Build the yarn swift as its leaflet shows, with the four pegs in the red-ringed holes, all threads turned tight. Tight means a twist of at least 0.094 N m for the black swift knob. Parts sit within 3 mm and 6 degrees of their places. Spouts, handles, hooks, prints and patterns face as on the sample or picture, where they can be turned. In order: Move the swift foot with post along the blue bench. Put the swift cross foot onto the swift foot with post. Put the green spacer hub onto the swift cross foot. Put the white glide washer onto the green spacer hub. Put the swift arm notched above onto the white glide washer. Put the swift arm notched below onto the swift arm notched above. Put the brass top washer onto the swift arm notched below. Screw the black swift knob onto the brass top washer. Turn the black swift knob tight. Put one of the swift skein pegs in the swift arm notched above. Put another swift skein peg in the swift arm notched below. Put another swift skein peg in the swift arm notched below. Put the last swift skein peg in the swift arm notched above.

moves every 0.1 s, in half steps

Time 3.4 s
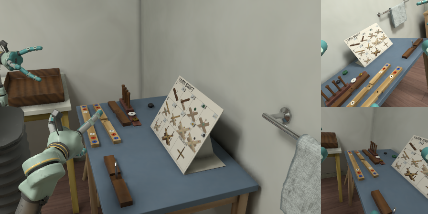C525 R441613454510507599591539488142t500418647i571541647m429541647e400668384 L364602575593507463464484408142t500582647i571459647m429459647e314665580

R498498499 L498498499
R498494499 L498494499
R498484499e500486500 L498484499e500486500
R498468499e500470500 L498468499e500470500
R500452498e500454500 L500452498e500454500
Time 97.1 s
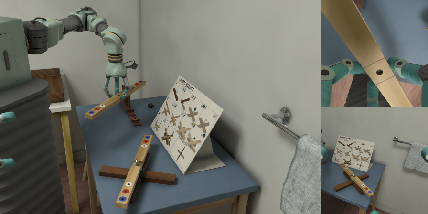C525 R418579392580507560553539425142t500418647i571541647m429541647e339634374 L459627553500600500588500453036t500530647i519486644m481486645e420557610

L536480423500546500500
L536484421500546498500
L533488419500546498500
L533490419500546498500
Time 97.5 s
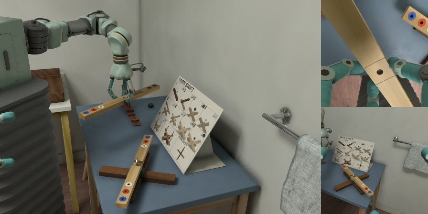C525 R418579392580507560553539425142t500418647i571541647m429541647e339634374 L466624540500600500573500431036t500530647i519486644m481486645e435560603

L531492418500546500500
L531494418500544500500
L528498417500544500500e582508432
L526502415500546498500e575508430
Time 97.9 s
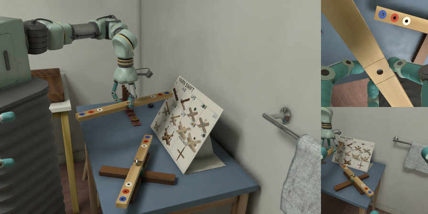C525 R418579392580507560553539425142t500418647i571541647m429541647e339634374 L471624526500600500553500415036t500530647i519486644m481486645e449563593

L526506415500546498500
L526510415500546498500
L526514415500546500500i494510496
L526518415500546498500
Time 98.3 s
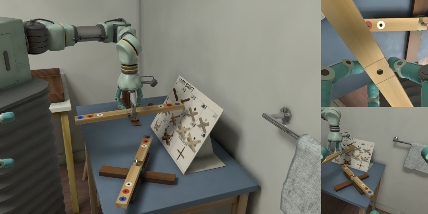C525 R418579392580507560553539425142t500418647i571541647m429541647e339634374 L476626512500600500529500404036t500530647i519486644m481486645e461565581

L526524415500544498500
L524530416500544498500
L522540416500544500500m507513495
L523550418500544500500
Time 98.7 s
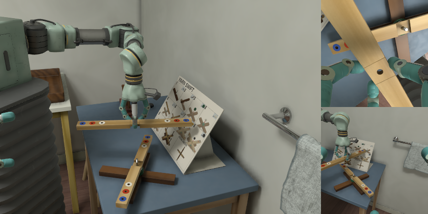C525 R418579392580507560553539425142t500418647i571541647m429541647e339634374 L481631498500600500504500400036t500530647i519487644m481486645e469568568

L521562427500540500500
L518574442500532498500
L513572460500522498500
L505558480
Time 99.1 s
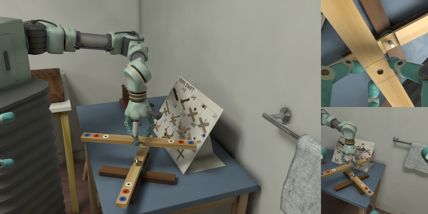C525 R418579392580507560553539425142t500418647i571541647m429541647e339634374 L484643488500600500484500401036t500531647i519487644m481487645e473573556

L500536492i495510497
L498518500
hold
hold
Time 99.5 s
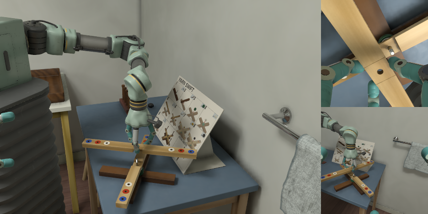C525 R418579392580507560553539425142t500418647i571541647m429541647e339634374 L485648487501600500482500402036t500531647i519487645m481487645e474576555

hold
L498496500
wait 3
L498496499
hold
hold
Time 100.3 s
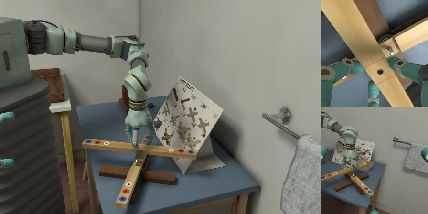C525 R418579392580507560553539425142t500418647i571541647m429541647e339634374 L484648486501600500482500402036t500531647i519487645m481487645e474576555

L498496500
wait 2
L496504493498500500500
L494510483494498501500t500483494i496510497m506513495
L493518471492498502500
L491522463490498502500
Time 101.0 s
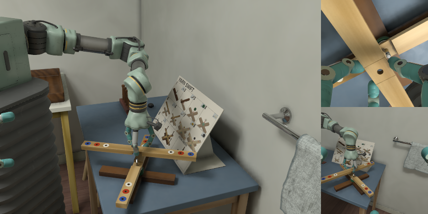C525 R418579392580507560553539425142t500418647i571541647m429541647e339634374 L484650484500600498483498402036t500531647i519487645m480487645e474578554

L492524469492498502500
L494522483
L499518494
L498514499
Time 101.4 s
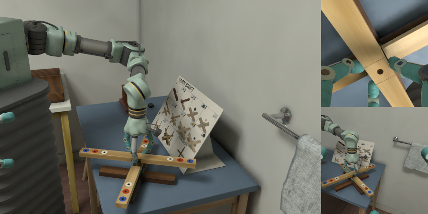C525 R418579392580507560553539425142t500418647i571541647m429541647e339634374 L483654480499600495483495402036t500531647i519487645m480487645e474581552

L498508500
hold
hold
hold
L500500502
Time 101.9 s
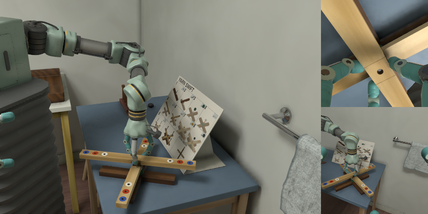C525 R418579392580507560553539425142t500418647i571541647m429541647e339634374 L483655480499600495483495402036t500531647i519487645m480487645e473582551

L501502504
L501504504
L499504504
L499506502
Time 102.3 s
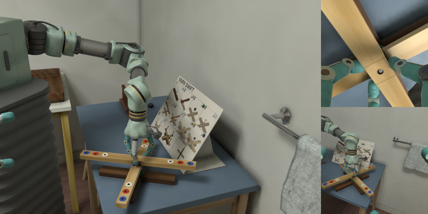C525 R418579392580507560553539425142t500418647i571541647m429541647e339634374 L484656480499600495483494402036t500531647i519487645m480487645e473582551

L499506502i497510497
hold
hold
hold
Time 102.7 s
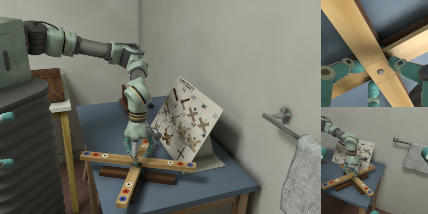C525 R418579392580507560553539425142t500418647i571541647m429541647e339634374 L484657480499600495483495402036t500531647i520487645m480487645e473583551

hold
L499490502
L499482502
L499482502
L498486500m505513496
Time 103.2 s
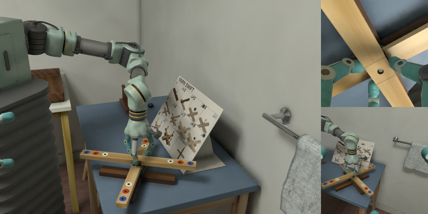C525 R418579392580507560553539425142t500418647i571541647m429541647e339634374 L484656480499600495483495402036t500531647i520487645m480487645e473582552

hold
hold
hold
L499500502498500500500
L499502502
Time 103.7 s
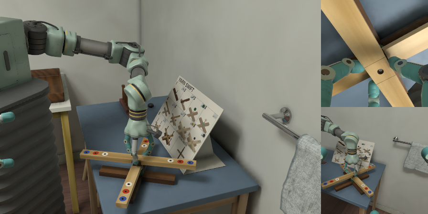C525 R418579392580507560553539425142t500418647i571541647m429541647e339634374 L484656480499600494483494402036t500531647i520487645m480487645e473582552

L499504502
L499504502i498510498
L499506502
L499506502
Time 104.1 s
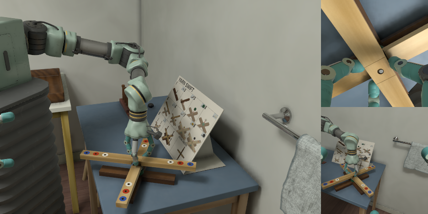C525 R418579392580507560553539425142t500418647i571541647m429541647e339634374 L484657481499600494483494402036t500531647i520487645m480487645e473583552

L499504502
hold
hold
L498498500
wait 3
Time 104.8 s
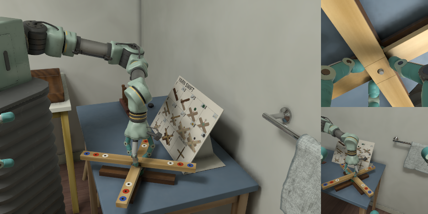C525 R418579392580507560553539425142t500418647i571541647m429541647e339634374 L484658481499600494484494402036t500531647i520488645m480487645e473583552

Lt500486495i497505498m504509497
Lt500495498i499503499m501503499
Lt500501500i501500500m499500500
Lt500502500i502499500m498499500
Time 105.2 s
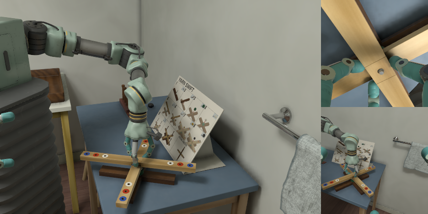C525 R418579392580507560553539425142t500418647i571541647m429541647e339634374 L484658481499600494483494402039t500534647i520487645m480486645e473583552

Lt500503500i504499500m497499500
Lt500503500i504498500m496498500
Lt500507499i511495501m489495501
Lt500504499i510495501m490495501
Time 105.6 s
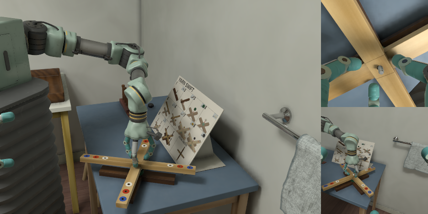C525 R418579392580507560553539425142t500418647i571541647m429541647e339634374 L484657481499600494483494402054t500539647i528483646m472483646e473583552

Li508496501m492496501
hold
Li502499500m498499500
Lm498500500
Li501500500
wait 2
L499504502
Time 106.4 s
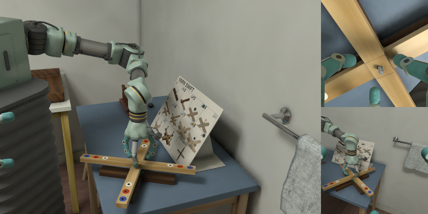C525 R418579392580507560553539425142t500418647i571541647m429541647e339634374 L484657481499600494483494402063t500540646i534481646m466480646e473583552

L498510500
L498510499
L497504497
L498494499
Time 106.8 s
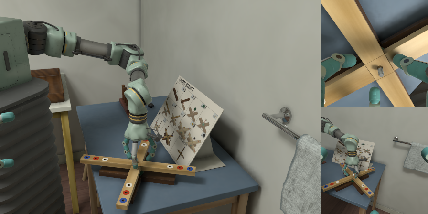C525 R418579392580507560553539425142t500418647i571541647m429541647e339634374 L484659480499600494483494402063t500539646i534481646m466480646e473584552

L498488500
hold
hold
hold
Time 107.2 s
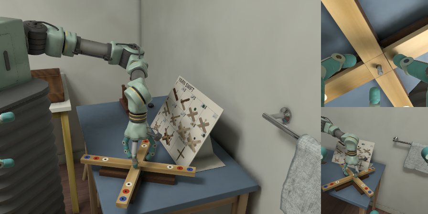C525 R418579392580507560553539425142t500418647i571541647m429541647e339634374 L484658480499600494483494402063t500540646i534481646m466480646e473583552

hold
L498478500t500496500i497502500m503502500
L497460503502500500500t500488500i490506500m510506500
L497448513511496495500t500492500i494504500m507504500
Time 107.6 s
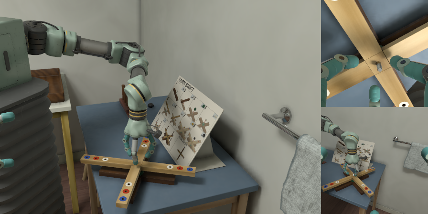C525 R418579392580507560553539425142t500418647i571541647m429541647e339634374 L484654480499600494483494402049t500532646i528484646m471484646e473582552

L494450526524490490500t500497499i495503499m505503499
L493460537534484487500t500498500i498501500m502501500
L492470543539480484500t500497499i496502499m504502499
L491480548541476483500t500492498i491505497m509505497
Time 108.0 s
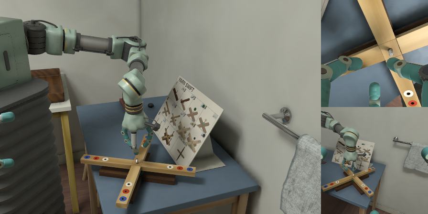C525 R418579392580507560553539425142t500418647i571541647m429541647e339634374 L483648487506599513492513401040t500528646i524486646m476486646e476576549

L492484551541476483500t500499501i499500501m501501501
L493488555541474483500t500499500i498501500m502501500
L492490560539474484500t500503502i503498502m497498502
L491492564540472486500t500501501
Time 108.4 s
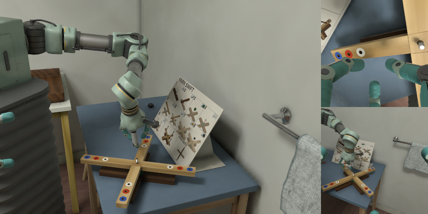C525 R418579392580507560553539425142t500418647i571541647m429541647e339634374 L482646496511593536509535407037t500527646i522487646m477487646e478571543

L492492568538472486500
L491494572536470487500e506474476
L493494578534468487500
L493496586532466488500
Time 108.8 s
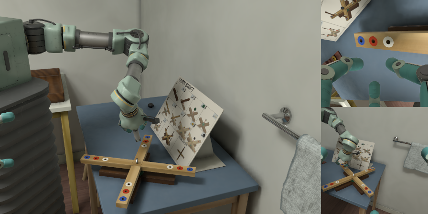C525 R418579392580507560553539425142t500418647i571541647m429541647e338634374 L481645509509582556527552419039t500528647i524486647m476486647e479567539

L493496595527462491500
L493498603520460491500
L492498607513458493500
L491500612506456492500
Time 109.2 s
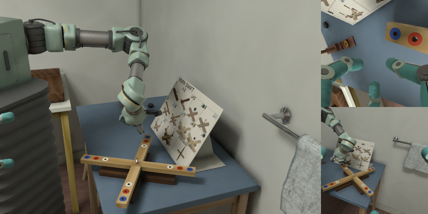C525 R418579392580507560553539425142t500418647i571541647m429541647e338634374 L479645526499575566547559434039t500528647i524486647m476486647e477566546

L491502614502456493500
L491504614500456494500
L491504614500456492500
L491504612494458491500
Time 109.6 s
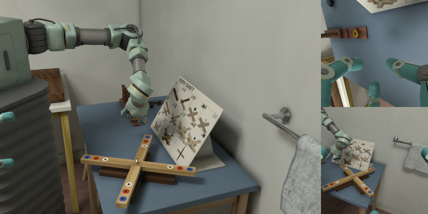C525 R418579392580507560553539425142t500418647i571541647m429541647e338634374 L478646544485575564564557448039t500528647i524486647m476486647e471566563

L490506608487458489500
L491506603480462486500
L491506597478464485500
L492506591473466482500
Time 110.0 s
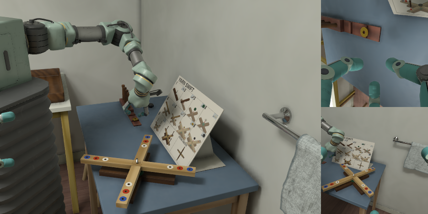C525 R418579392580507560553539425142t500418647i571541647m429541647e338634374 L476648561478583552578546458039t500528647i524486647m476486647e459566582

L490508585470468481500
L491510581468470479500
L492510574467470477500
L491510570467472475500
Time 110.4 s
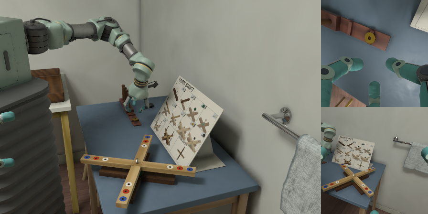C525 R418579392580507560553539425142t500418647i571541647m429541647e339634374 L475650573481593532590530467039t500528647i524486647m476486647e443565598

L492512568465474474500
L491516564465476474500
L492520560465476474500
L493526553467478475500
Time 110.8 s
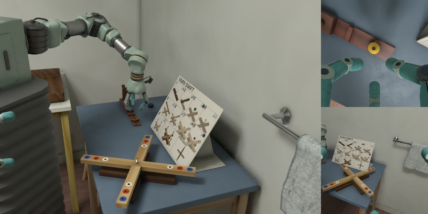C525 R418579392580507560553539425142t500418647i571541647m429541647e339634374 L474654583492599511597510476039t500528647i524486647m476486647e427562607

L493534545472482478500
L495538528482490484500
L497536513
L499524502
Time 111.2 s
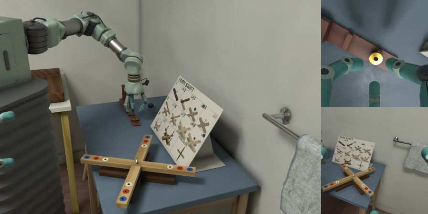C525 R418579392580507560553539425142t500418647i571541647m429541647e339634374 L474660588500600500598500481039t500528647i524486647m476486647e420562610

hold
hold
hold
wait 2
L498508499
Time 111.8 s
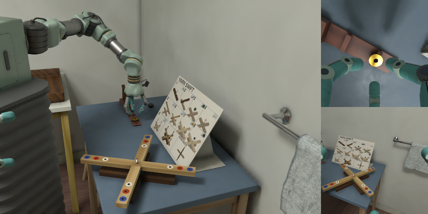C525 R418579392580507560553539425142t500418647i571541647m429541647e339634374 L474661588500600500598500481039t500528647i524486647m476486647e421562610

L500522498
L500538498
L501546498
L500542498
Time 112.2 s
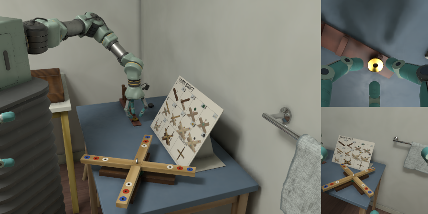C525 R418579392580507560553539425142t500418647i571541647m429541647e339634374 L474667587500600500598500481039t500528647i524486647m476486647e424563609

L498532499
hold
L496506499
hold
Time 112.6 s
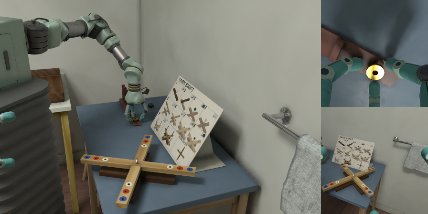C525 R418579392580507560553539425142t500418647i571541647m429541647e339634374 L474671587500600500598500481039t500528647i524486647m476486647e427564607

Lt500495500i496502500m504502500
Lt500488500i490506500m510506500
Lt500496498i495503498m505503498
Lt500495497i493504496m507504496
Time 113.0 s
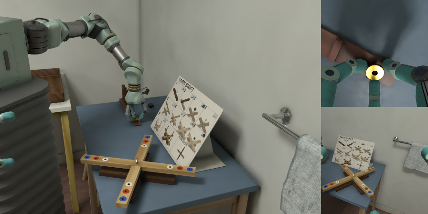C525 R418579392580507560553539425142t500418647i571541647m429541647e339634374 L475671587500600500598500481027t500522647i517490646m481489647e427564607

L496498501500498500500t500492495i492505494m511506493
Lt500494497i495503497m507503496
Lt500493497i495503497m507503497
Lt500492497i493504497m508504497
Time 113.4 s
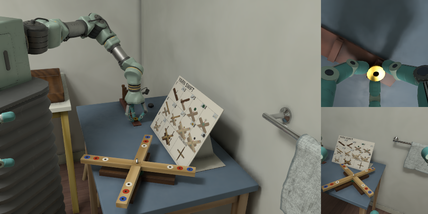C525 R418579392580507560553539425142t500418647i571541647m429541647e339634374 L474671587500600500598500482024t500522645i516491644m482491644e427564607

hold
hold
L498480500
L498462499
